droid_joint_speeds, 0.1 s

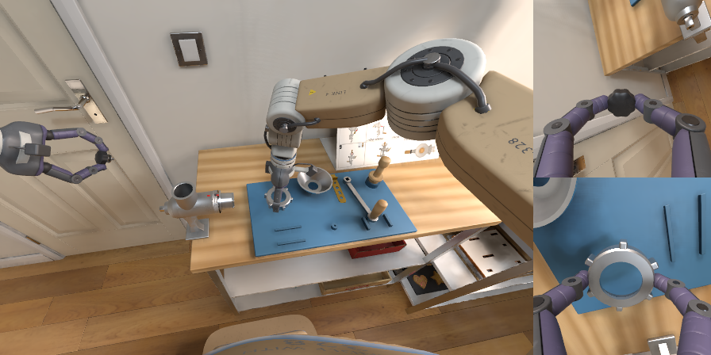R joints 99 -1 -121 66 -62 19 -2, 459 -103 75, 1 3 -100, -95 32 0, 64, tips 0 -42 146, 0 39 146. L joints 97 67 -86 104 -54 9 110, 497 300 254, 49 -50 -72, -74 20 -64, 23, tips 0 19 145, 0 -20 146. Torso joints 496. Base. Head -9 49. Camera 100 -9 582, 65 -11 -75, -16 -99 0

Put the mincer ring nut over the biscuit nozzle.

[-0.10, 0.73, 0.26, 0.56, 0.69, -0.10, -0.62, 0.61, 0.000, 0.000, 0.000, 0.000, 0.000, 0.000, 0.00, 0.00, 0.00, 0.00, 0.00, 0.00, 0.00, 0.94, 0.000, 0.000, 0.000, 0.000, 0.000, 0.000, 0.000, 0.000, 0.000, 0.00, 0.00, 0.00]
